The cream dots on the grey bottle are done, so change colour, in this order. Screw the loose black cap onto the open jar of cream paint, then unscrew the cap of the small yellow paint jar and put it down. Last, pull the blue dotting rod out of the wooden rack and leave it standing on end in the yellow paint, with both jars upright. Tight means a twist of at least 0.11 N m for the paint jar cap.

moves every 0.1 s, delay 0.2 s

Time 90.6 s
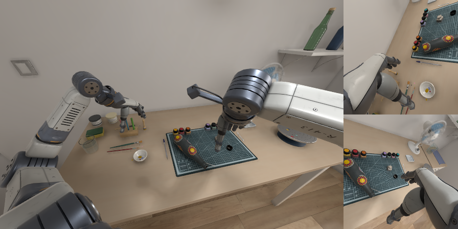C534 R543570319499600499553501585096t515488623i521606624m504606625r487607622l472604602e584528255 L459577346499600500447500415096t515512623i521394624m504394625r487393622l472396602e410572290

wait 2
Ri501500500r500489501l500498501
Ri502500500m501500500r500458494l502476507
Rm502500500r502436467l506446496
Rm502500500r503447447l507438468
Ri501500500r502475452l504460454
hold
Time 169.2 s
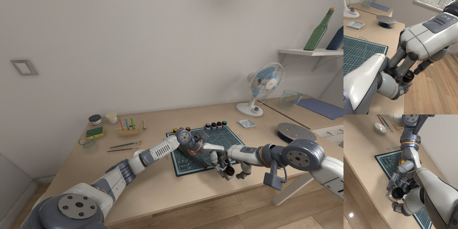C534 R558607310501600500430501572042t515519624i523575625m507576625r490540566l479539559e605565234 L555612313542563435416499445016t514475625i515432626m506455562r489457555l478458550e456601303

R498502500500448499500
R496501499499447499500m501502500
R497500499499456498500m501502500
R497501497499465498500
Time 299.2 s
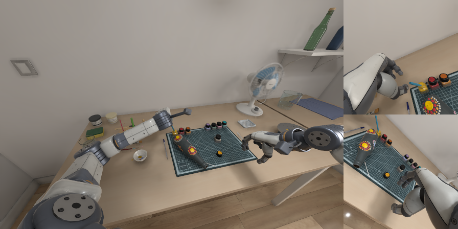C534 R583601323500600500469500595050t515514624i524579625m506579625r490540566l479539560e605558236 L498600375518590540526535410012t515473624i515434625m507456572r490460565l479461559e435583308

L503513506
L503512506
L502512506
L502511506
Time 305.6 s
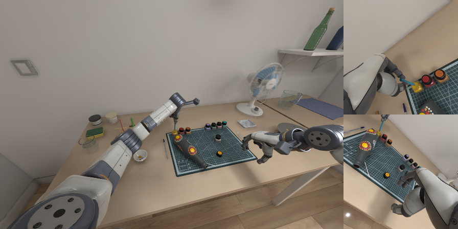C534 R583601323500600500469500595050t515514624i524579625m506579625r490540566l479539560e605558236 L505608389501600504523504403000t515467625i516448625m507456569r490459561l479460555e461578318

hold
hold
hold
hold
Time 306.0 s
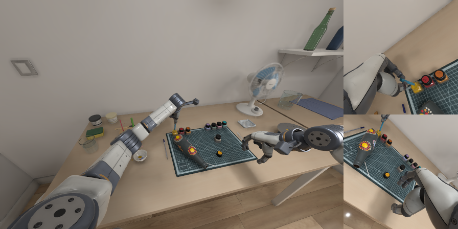C534 R584601323500600500469500595050t515514624i524579625m506579625r490540566l479539560e605558236 L505608390502600504523504403000t515467625i516448625m507456569r490459561l479460555e461579318

hold
hold
hold
Lt500496499
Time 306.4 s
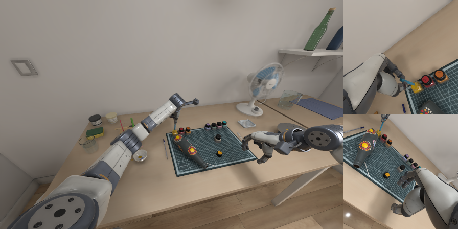C534 R583601323500600500469500595050t515514624i524579625m506579625r490540566l479539560e605558236 L505608390502600504523504403000t515467625i516448625m507456569r490459561l479460555e461579318

hold
hold
L500499500498500499500
L499499501497500499500
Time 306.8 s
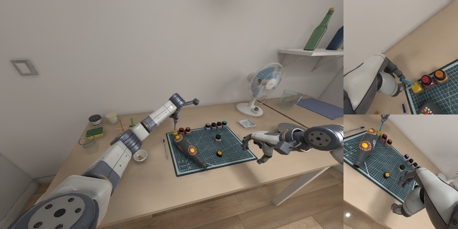C534 R583601323500600500469500595050t515514624i524579625m506579625r490540566l479539560e605558236 L505608390502600504523504403000t515467625i516448625m507456569r490459561l479460555e461579318

L499500501496500499500
L500501501496500499500
hold
L499501500
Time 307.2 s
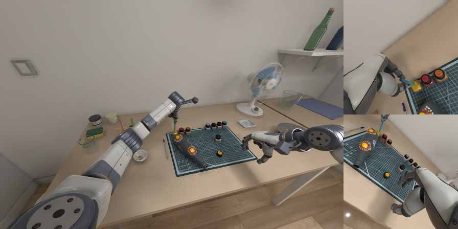C534 R583601323500600500469500595050t515514624i524579625m506579625r490540566l479539560e605558236 L505608390503600499523499403000t515467625i516448625m507456569r490459561l479460555e462578319

hold
hold
hold
L500500500t500497499i500502499
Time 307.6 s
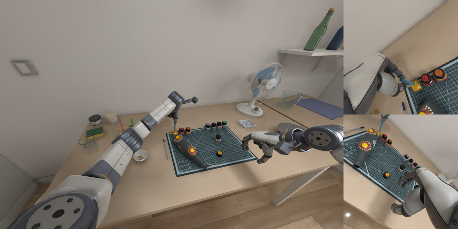C534 R584601323500600500469500595050t515514624i524579625m506579625r490540566l479539560e605558236 L505609390504600499523498403000t515467625i516448625m507456569r490459561l479460555e462577319

Lt500499500i500501500
Lt500502500i500498500
Lt500504500i499497500
Lt500505500i499495500
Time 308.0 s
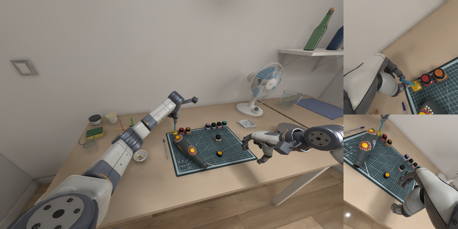C534 R584601323500600500469500595050t515514624i524579625m506579625r490540566l479539560e605558236 L505609390504600499523498403001t514468625i516447626m507456569r490459561l479460555e462577319

Li499495500
Lt500499500i499494500m500500502r500500502l500500502
Lt501497500l500501502
L500500499l500501503
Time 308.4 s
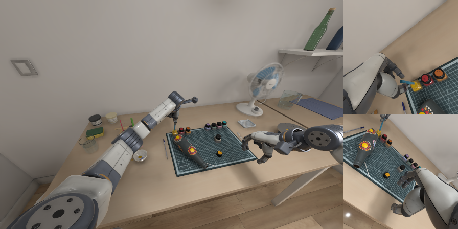C534 R583601323500600500469500595050t515514624i524579625m506579625r490540566l479539560e605558236 L505609390504600499523498403008t514472625i516442626m507456569r490459561l479460555e462577319

Lm499500502r500500502
L500500499t500499500m499500502r500500502l500500502
Lm500500502r500500502
Lm500500502
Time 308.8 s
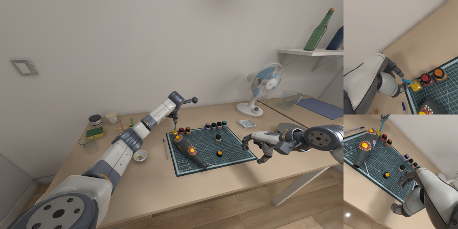C534 R583601323500600500469500595050t515514624i524579625m506579625r490540566l479539560e605558236 L505609389504600499523498403006t515469625i515439626m506456571r490459564l479461558e462578319

Lr500501501
hold
Lm500500501
hold
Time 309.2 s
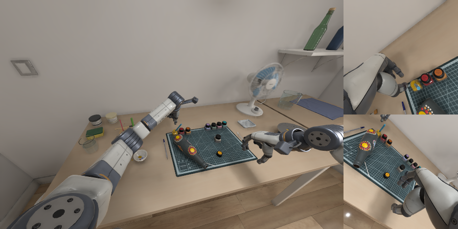C534 R584601323500600500469500595050t515514624i524579625m506579625r490540566l479539560e605558236 L505609389504600499523498403006t515468625i515438626m506456574r490460566l478461559e462578319

hold
hold
hold
hold
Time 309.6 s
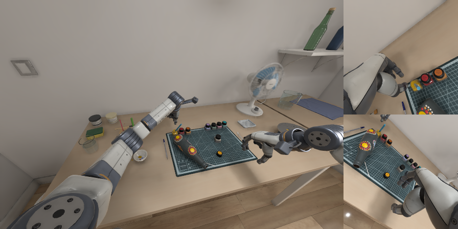C534 R583601323500600500469500595050t515514624i524579625m506579625r490540566l479539560e605558236 L505609389504600499523498403006t515468625i515438626m506456574r490460566l478461559e462578319

hold
hold
L502497498502500502500t500502500i500498500
L505494496504500505500t500506500i500493500
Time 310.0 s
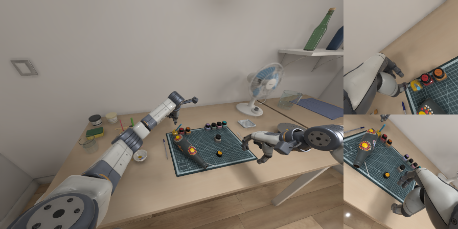C534 R583601323500600500469500595050t515514624i524579625m506579625r490540566l479539560e605558236 L505609389504600499523498403006t515468625i515438626m506456574r490460566l478461559e462578319

L510492493507500509500e506497501
L513491491510500512500e509498501
L515493488512500514500e512501500
L517497486512500515500
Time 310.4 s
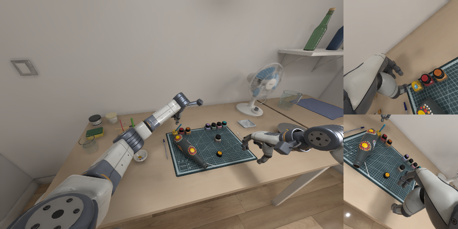C534 R586599322500600500470500595050t515514624i524579625m506579625r490540566l479539560e606556234 L511604386494600507521508403014t515473625i515433626m506456574r490460566l478461559e466575318

L518499486512500516500
L516500487512500515500
L512502490510500512500
L507506494507500508500
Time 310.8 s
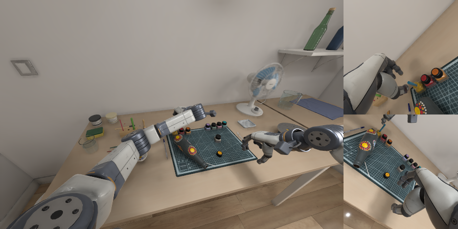C534 R583601323500600500469500595050t515514624i524579625m506579625r490540566l479539560e605558236 L514604382471593525518530406015t515474625i515432626m506456574r490460566l478461559e469578318

L501510499504500505500
L496512503
L494513505
L495512505
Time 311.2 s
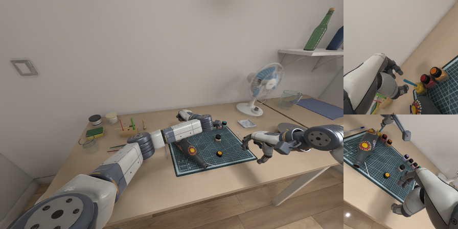C534 R583601323500600500469500595050t515514624i524579625m506579625r490540566l479539560e605558236 L516607381462586533513541410015t515474625i515432626m506456574r490460566l478461559e474580317

L496508503
L497505502
hold
L500501501
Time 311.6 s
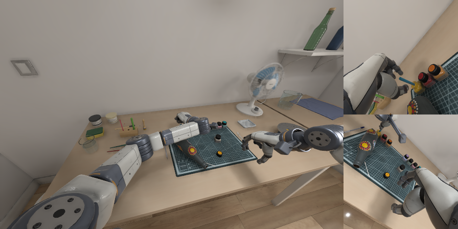C534 R583601323500600500469500595050t515514624i524579625m506579625r490540566l479539560e605558236 L514611382462586533514541410015t515474625i515432626m506456574r490460566l478461559e472582316

hold
hold
Lt500494500i500505500
hold
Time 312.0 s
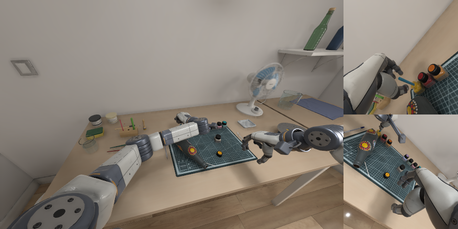C534 R584601323500600500469500595050t515514624i524579625m506579625r490540566l479539560e605558236 L513611383462586533514541410015t515474625i515432626m506456574r490460566l478461559e472582316

Lt500494500i500506500
Lt500495500i500506500
Lt500495500i500506500
Lt500495500i500506500
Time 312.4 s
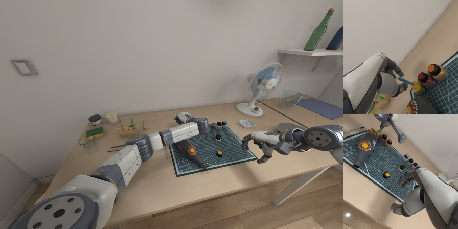C534 R583601323500600500469500595050t515514624i524579625m506579625r490540566l479539560e605558236 L514611383462586533513541410007t515468625i516437626m506456574r490460566l478461559e472582316

Lt500495500i501506500
Lt500495500i501506500
Lt500498499i500503499
Lt500494498i501507497m500500499r500500499
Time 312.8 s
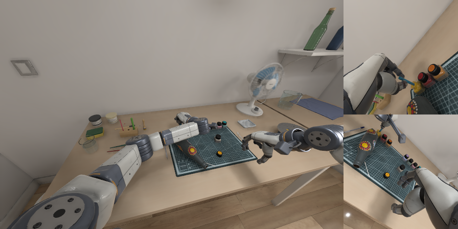C534 R583601323500600500469500595050t515514624i524579625m506579625r490540566l479539560e605558236 L514611383462586533513541410000t515464625i516443626m506456574r490460566l478461559e472582316

Lt501490496i502511495m500500497r500500497l500500497
Lt501487495i502512495l501500497
Lt502488496i502511496m500500497r500500497
Lt502488496i502511496m500500497r500500497l501499498
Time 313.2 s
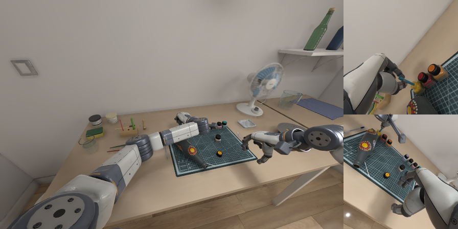C534 R586599322500600500470500595050t515514624i524579625m506579625r490540566l479539560e606556234 L517610382462586534512541409000t515463624i516445625m506456573r490460564l478461558e475580316

Lm500500497l501499498
Lm500500497r500500497l500500498
Lm500500497r500500497l500500498
hold
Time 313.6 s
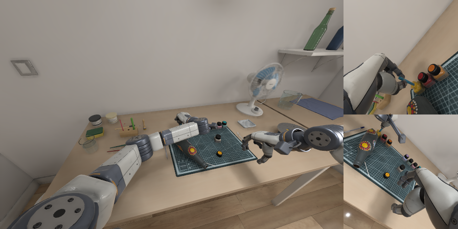C534 R583601323500600500469500595050t515514624i524579625m506579625r490540566l479539560e605558236 L514611383462586533513541410000t515463624i516445625m506456569r490460561l479460555e472582316

Lm500500497r500499498l500499498
hold
hold
Lm500499497r499499499l500499499
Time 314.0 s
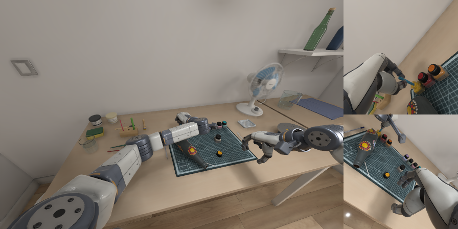C534 R583601323500600500469500595050t515514624i524579625m506579625r490540566l479539560e605558236 L514611383462586533513541410000t515463624i516445625m506456566r490460558l479459553e472582316

L500499501
L499498501499500499500
L498496502497500496500r500499499l500500499
L495494504495500493500
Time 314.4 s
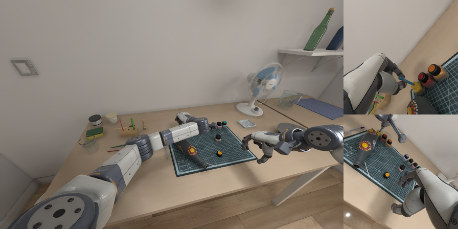C534 R583601323500600500469500595050t515514624i524579625m506579625r490540566l479539560e605558236 L513611383462586533514540410000t515463624i516445625m506455563r490459557l478458552e472582316

L493494505493500491500
L491494506491500490500
L490495507491500489500
L490496508491500488500
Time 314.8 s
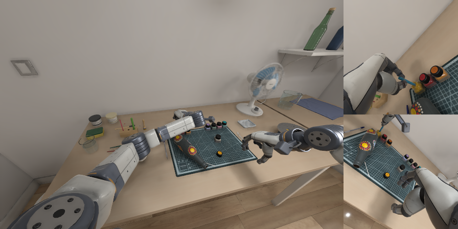C534 R583601323500600500469500595050t515514624i524579625m506579625r490540566l479539560e605558236 L511609384472593525518531406000t515463624i516445625m506455563r490458556l478458551e469581317

L490496508491500488500e487493503
L490497507492500489500
L491497507492500490500
L493499505494500492500
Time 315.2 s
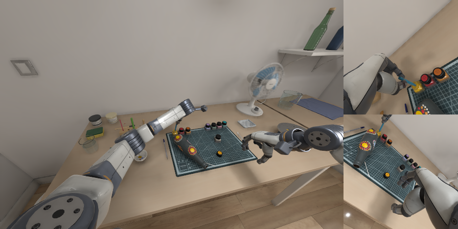C534 R584601323500600500469500595050t515514624i524579625m506579625r490540566l479539560e605558236 L508608387488599512522514403000t515463624i516445625m506455563r490458556l478458551e464578318

L495499503496500495500
hold
L500500501500500499500
Lt503488496r500499499
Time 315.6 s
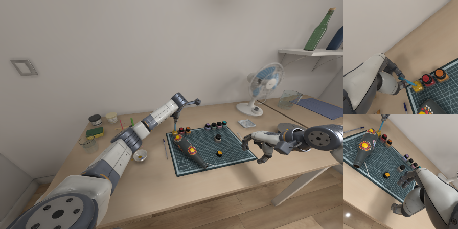C534 R584601323500600500469500595050t515514624i524579625m506579625r490540566l479539560e605557236 L505607389499600504523504403000t515463624i516445625m506455563r490458556l478458551e461577319

L500500500
hold
hold
hold
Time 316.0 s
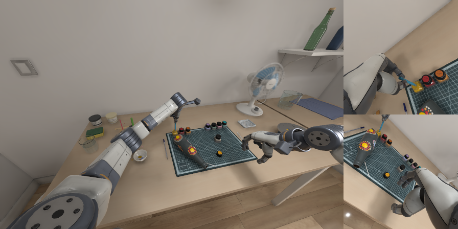C534 R584601323500600500469500595050t515514624i524579625m506579625r490540566l479539560e605557236 L505607389499600504523504403000t516463624i516445625m506455563r490457556l478458551e461577319

hold
hold
hold
L500501499
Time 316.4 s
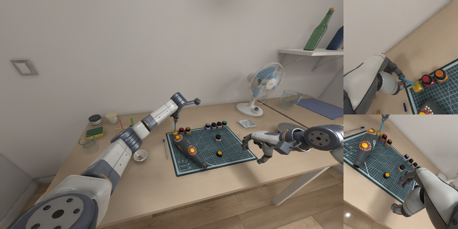C534 R583601323500600500469500595050t515514624i524579625m506579625r490540566l479539560e605557236 L505607389499600504523504403000t516463624i516445625m506455563r490457556l478458551e461577319

L500502499501500501500
L499503499
L499503499502500501500
L500501500
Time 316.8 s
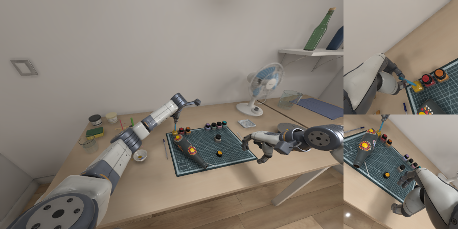C534 R583601323500600500469500595050t515514624i524579625m506579625r490540566l479539560e605557236 L505608389498600505523505403000t516463624i516445625m506455563r490457556l478458551e461577319

hold
hold
hold
hold
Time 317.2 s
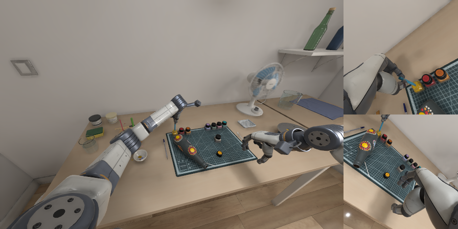C534 R583601323500600500469500595050t515514624i524579625m506579625r490540566l479539560e605557236 L505608389498600507523507403000t516463624i516445625m506455563r490457556l478458551e460578318

hold
hold
hold
hold
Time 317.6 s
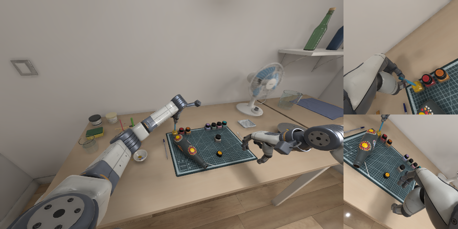C534 R583601323500600500469500595050t515514624i524579625m506579625r490540566l479539560e605557236 L505608389498600506523507403000t516463624i516445625m506455563r490457556l478458551e460578318

Lt502493498i501507498
Lt500499500i500501500
L500499500t500502500i500498500
Lt500504500i500497500
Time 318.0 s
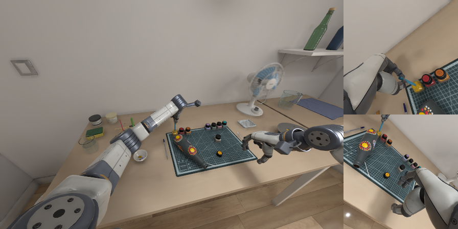C534 R584601323500600500469500595050t515514624i524579625m506579625r490540566l479539560e605557236 L505608389498600506523507403000t516463624i516444626m506455563r490457556l478458551e460578318

Lt500508499i499492499m500500502r500501502l500501501
Lt500518499i499481499
Lt499515500i499484500m500501507r500501505l501502505
Lt499510500i499490500m500501508r500501504l501501504
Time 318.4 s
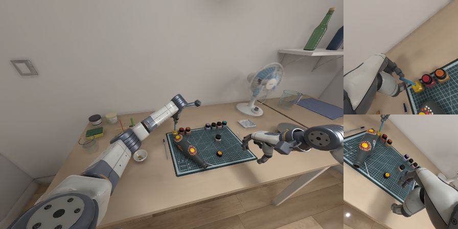C534 R584601323500600500469500595050t515514624i524579625m506579625r490540566l479539560e605557236 L505608389498600506523507403006t516468624i516439625m506455563r490458556l478459551e460578318

Lm500501508r500501507
Ll500501505
L500495500m500500503r500501504
L500490500r500500502
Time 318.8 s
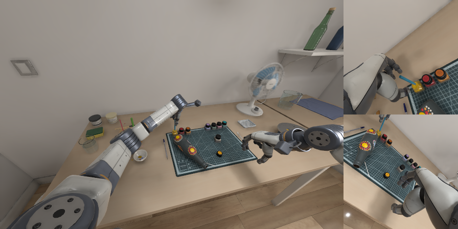C534 R583601323500600500469500595050t515514624i524579625m506579625r490540566l479539560e605557236 L505608389498600506523507403025t515481624i515426625m506456572r490459563l478460555e461578318

L500484500
L500481500
L500482499
L500486499
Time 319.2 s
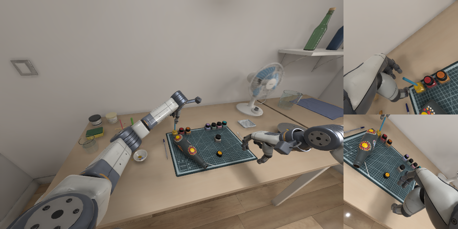C534 R583601323500600500469500595050t515514624i524579625m506579625r490540566l479539560e605557236 L505603389498600507523507403025t515481624i515426625m506456574r490460566l478461559e461576319

L500493500
L500497501
hold
hold
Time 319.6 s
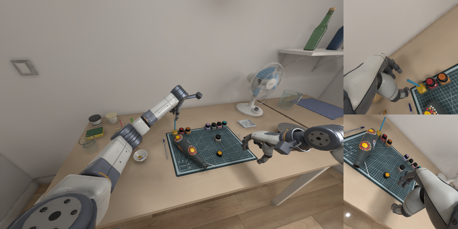C534 R584601323500600500469500595050t515514624i524579625m506579625r490540566l479539560e605557236 L505598389498600507523507403025t515481624i515426625m506456574r490460566l478461559e462574320

L500496499
L499492498
L494486495
L488482491
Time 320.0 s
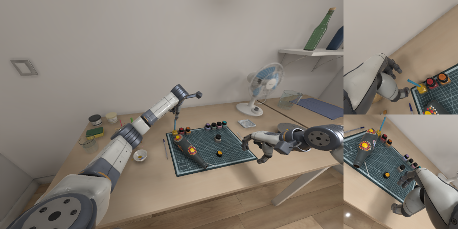C534 R586599322500600500470500595050t515514624i524579625m506579625r490540566l479539560e606556234 L508595387498600507522507403025t515481624i515426625m506456574r490460566l478461559e464572320

L481480485
L477481480
L475482478e473495497
L476483480
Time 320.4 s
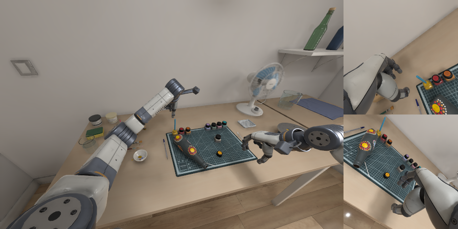C534 R583601323500600500469500595050t515514624i524579625m506579625r490540566l479539560e605557236 L499589383498600507523507403025t515481624i515426625m506456574r490460566l478461559e457572320

L482487485
L488492490
L494497495
hold
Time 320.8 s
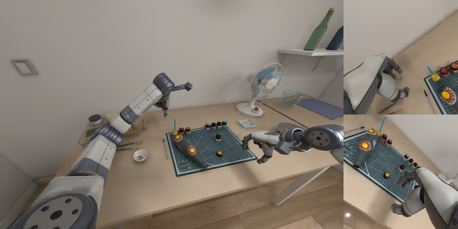C534 R584600323500600500469500595050t515514624i524579625m506579625r490540566l479539560e605557236 L490582376498600507523507403025t515481624i515426625m506456574r490460566l478461559e447570318

hold
hold
hold
hold
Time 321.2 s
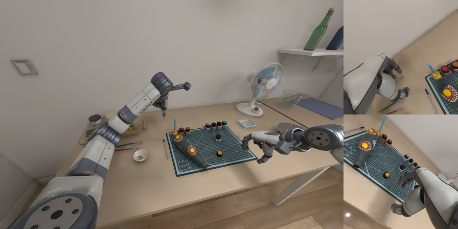C534 R583600323500600500469500595050t515514624i524579625m506579625r490540566l479539560e605557236 L489582375498600507523507403025t515481624i515426625m506456574r490460566l478461559e445570318

hold
hold
hold
hold
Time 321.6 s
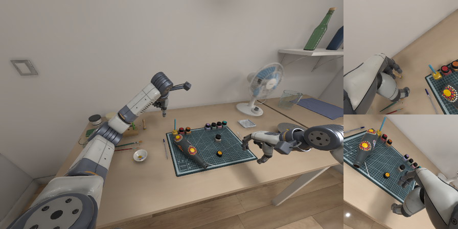C534 R583600323500600500469500595050t515514624i524579625m506579625r490540566l479539560e605557236 L489582375498600507523507403025t515481624i515426625m506456574r490460566l478461559e445570318

hold
hold
hold
hold
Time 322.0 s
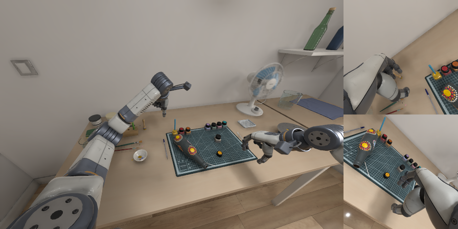C534 R583600323500600500469500595050t515514624i524579625m506579625r490540566l479539560e605557236 L489582375498600507523507403025t515481624i515426625m506456574r490460566l478461559e445570318

hold
hold
hold
hold
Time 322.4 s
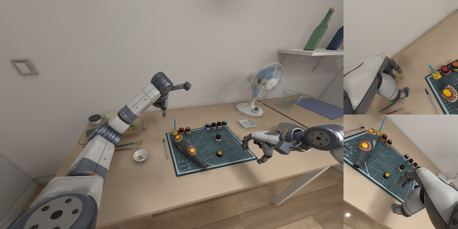C534 R583600323500600500469500595050t515514624i524579625m506579625r490540566l479539560e605557236 L489582375498600507523507403025t515481624i515426625m506456574r490460566l478461559e445570318

done
